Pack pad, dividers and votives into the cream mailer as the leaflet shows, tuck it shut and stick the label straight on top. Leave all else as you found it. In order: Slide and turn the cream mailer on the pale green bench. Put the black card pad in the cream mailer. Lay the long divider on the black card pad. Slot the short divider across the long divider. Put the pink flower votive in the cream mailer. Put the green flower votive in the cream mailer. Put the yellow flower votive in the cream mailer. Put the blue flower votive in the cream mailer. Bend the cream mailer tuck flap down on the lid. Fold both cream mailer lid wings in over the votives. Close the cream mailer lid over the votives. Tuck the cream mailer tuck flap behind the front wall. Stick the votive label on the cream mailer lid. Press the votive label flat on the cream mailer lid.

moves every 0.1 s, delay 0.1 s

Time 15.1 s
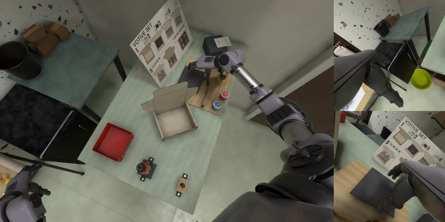C568 R542686378487599505409486538087t515496624i525598626m505597625r489540566l473538559e601629294 L374675244500600500561500421096t515512623i526395624m505394625r484394622l460398603e440644165

R500502500
R500514500500501500500
R500526501
R498530500
R497524501
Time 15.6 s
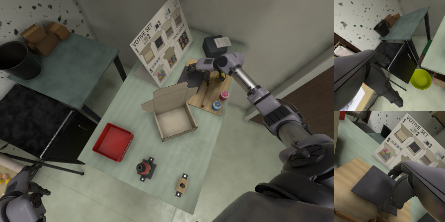C568 R542691378487599505409486539087t515496624i525598626m505597625r489540566l473538559e598631293 L374675244500600500561500421096t515512623i526395624m505394625r484394622l460398603e440644165

R493514503500500500500
R488505506
R484500507
R483499507
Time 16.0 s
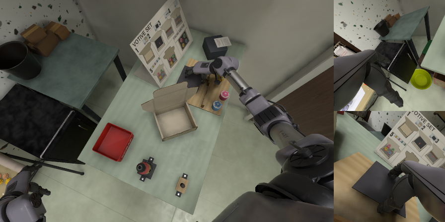C568 R539698379487599505409486539087t515496624i525598626m505597625r489540566l473538559e590634294 L374675244500600500561500421096t515512623i526395624m505394625r484394622l460398603e440644165

R484499507
R486500507
R490501505499500497500
R495503502497500494500
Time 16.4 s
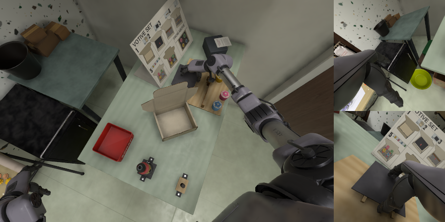C568 R533698382487599505409486539087t515496624i525598626m505597625r489540566l473538559e583635297 L374675244500600500561500421096t515512623i526395624m505394625r484394622l460398603e440644165

R498503500497500493500
R499503500497500493500
R498502501498500495500
R497500502
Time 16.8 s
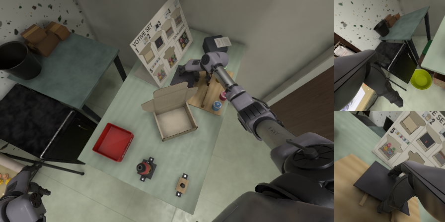C568 R531699382496600501408496539087t515496624i525598626m505597625r489540566l473538559e577635298 L374675244500600500561500421096t515512623i526395624m505394625r484394622l460398603e440644165

R498498501502500505500
R499495500505500510500
R501494500506501513500
R501494500506500514500t500502500m500499500
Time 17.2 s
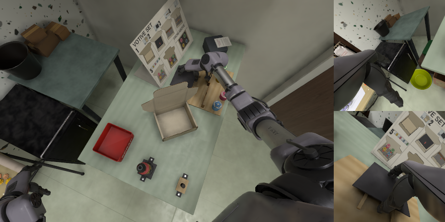C568 R530698383491599504409490539087t515496624i525597626m505597625r489540566l473538559e579635298 L374675244500600500561500421096t515512623i526395624m505394625r484394622l460398603e440644165

R502496499505500512500t500506500i500497500m500495500
R503497499504500510500t500509500i499493500m500492500
R503498498503500508500t500505500i499491499m500495500
R504498498503500508500t500505500i499492499m500495500
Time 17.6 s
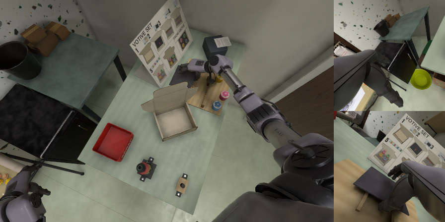C568 R530696383474596511412472538077t515502624i525594626m505593625r489540566l473538559e586634296 L374675244500600500561500421096t515512623i526395624m505394625r484394622l460398603e440644165

R504499498503500507500t500504500i500498500m500496500
R505499498503500507500t500505500i500497500m500495500
R503498499503500507500t500507500i499494500m500493500
R504499498503500507500t500509500i499490500m500491500
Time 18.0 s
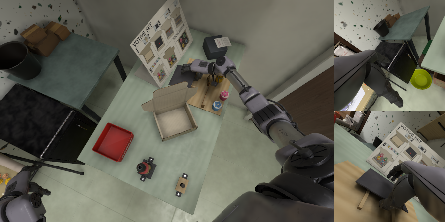C568 R531695382464592515415461537065t515507624i524587625m505587625r489540566l473538559e591633295 L374675244500600500561500421096t515512623i526395624m505394625r484394622l460398603e440644165

R504500498503500507500t500510500i499494500m500490500
R504500498503500506500t500505500m500498500r500500499
R503500499502500506500t500499500i500499500m500499500r500499500
R503501499502500506500t500501500i500496500m500497500
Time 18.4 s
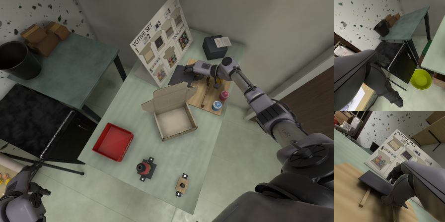C568 R533695382456588519420452535046t515517624i523578625m505577625r489540566l473538559e594632295 L374675244500600500561500421096t515512623i526395624m505394625r484394622l460398603e440644165

R503501499502500506500t500502500i500499500m500498500
R503501499503500505500t501512498i500495499m500495498r500501498l500500499
R503500499502500505500t500502500i500498500m500499500r500501500l500500501
R503500499502500505500t500504500i500497500m500497500l500500501
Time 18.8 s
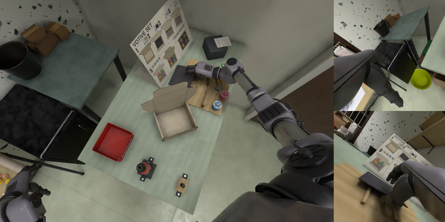C568 R534695381449583522424444533040t515520624i523575625m505575625r489540566l473538559e594631296 L374675244500600500561500421096t515512623i526395624m505394625r484394622l460398603e440644165

Rt500496501i500501501m500501501r500500501
R500501499501500502500i500501500
Rt500497500
R500500500
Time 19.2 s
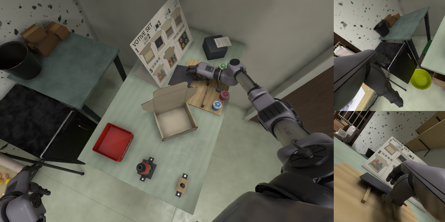C568 R534695381445580524427440532039t515520624i523574626m505574625r489540566l473538560e594631297 L374675244500600500561500421096t515512623i526395624m505394625r484394622l460398603e440644165

hold
hold
R501502499499499500500t500502500i500499500m500498500
R501503498t500505500i500496500m500495500
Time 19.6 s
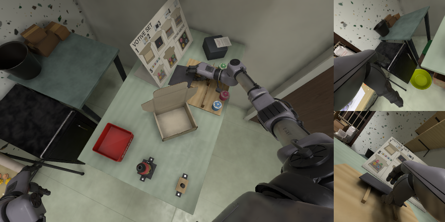C568 R534695381445580524427440532040t515519624i523575625m505574625r489540566l473538560e594630297 L374675244500600500561500421096t515512623i526395624m505394625r484394622l460398603e440644165

R501503499i500496500
R502503499t500504500i500496500m500496500
R502501499t500504500i500496500m500495500
R502499499500499500500t500504500i500496500m500495500
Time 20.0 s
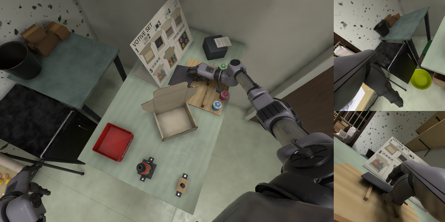C568 R535696381444580523427440532031t515524624i523570625m505569625r489540566l473538560e593630297 L374675244500600500561500421096t515512623i526395624m505394625r484394622l460398603e440644165

R502497499t500504500i500496500m500495500
R501497500t500504500i500496500m500495500
R501497500t500504500i500496500m500495500
R501497499t500504500i500496500m500495500
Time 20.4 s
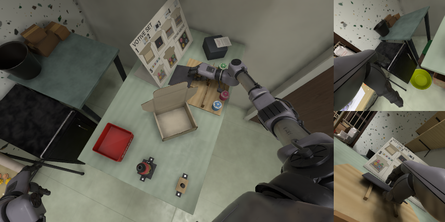C568 R536695380444580523426440531021t515529624i522565625m505563625r489540566l473538560e594630297 L374675244500600500561500421096t515512623i526395624m505394625r484394622l460398603e440644165

R501497499t500504500i500495500m500495500
R501497499t500504500i500495500m500495500
R501497500t500504500i500495500m500494500
R502497500t500504500i500495500m500494500
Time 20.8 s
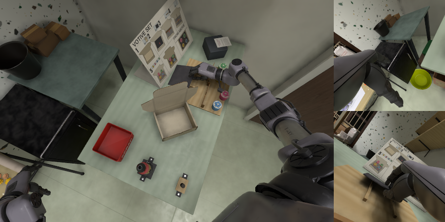C568 R536694380444580522426440531010t515533624i522560625m505556626r489540566l473538560e596630296 L374675244500600500561500421096t515512623i526395624m505394625r484394622l460398603e440644165

Rt499500500i500495500m500499499
R501498500i500495500
R501493499t500506498i500499499m500496498
R503486499t502514496i500496498m500492497r500500498l500500498
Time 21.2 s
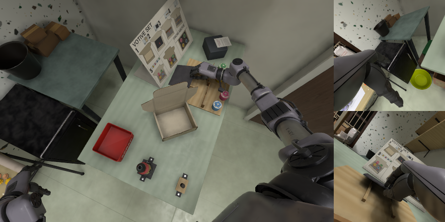C568 R537693380444580522426440531006t515534625i521554626m505554625r489540566l473538560e597629296 L374675244500600500561500421096t515512623i526395624m505394625r484394622l460398603e440644165

R504481499t503521493i499493497m500489496r500500497
R505477498t503522492i499491496m500488494r500500497l500500497
R504473498t502520492m500488494r500500497
R504469498i499491496m500488494r500500497l500500498
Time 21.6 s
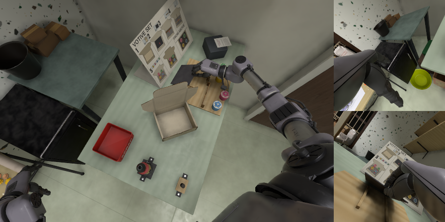C568 R538686380444580523426440531000t516538624i521553625m505552625r489540563l473538558e604627294 L374675244500600500561500421096t515512623i526395624m505394625r484394622l460398603e440644165

R504467498r500500497l500500498
R504470498t502517493i499490496r500500497l500500498
R502481499
R500492500m500489493r500501497l500501498
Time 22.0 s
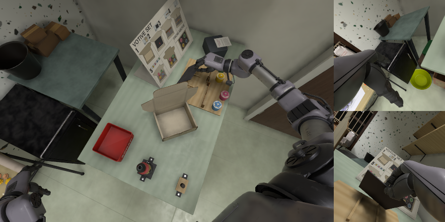C568 R540673379444580523426440531000t516540623i521554625m505551625r489540559l473538555e614618294 L374675244500600500561500421096t515512623i526395624m505394625r484394622l460398603e440644165

hold
hold
Rt501516494i499489495r500501499l500501498
hold
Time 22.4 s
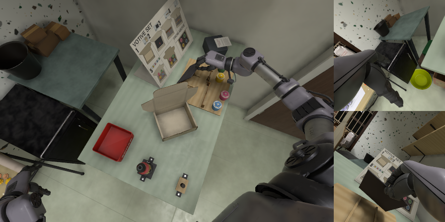C568 R540671379444580522426440531000t516540623i521554625m505551625r488541557l473539553e615617294 L374675244500600500561500421096t515512623i526395624m505394625r484394622l460398603e440644165

R497498500
R482486498499501498500
R464472497500502496500
R455463494501504496500
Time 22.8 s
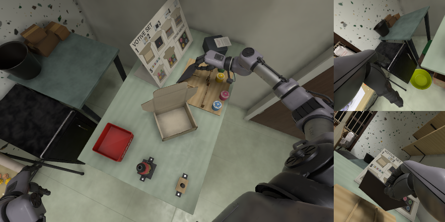C568 R537669378445581522426441532000t516540623i521553625m505551625r488542556l472539551e615617294 L374675244500600500561500421096t515512623i526395624m505394625r484394622l460398603e440644165

R455460492501506498500
R460461490499510500500
R465464491498513502500
R475473493498511503500
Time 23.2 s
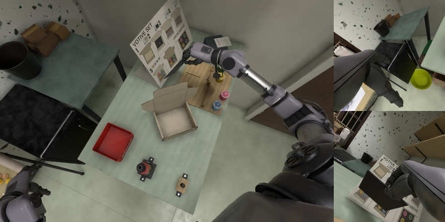C568 R520653375450583526426444538000t516540623i521553625m505551625r488542556l472539551e610625290 L374675244500600500561500421096t515512623i526395624m505394625r484394622l460398603e440644165

R489487497
hold
hold
R499501500t500516494m500488493r500501500l500501499
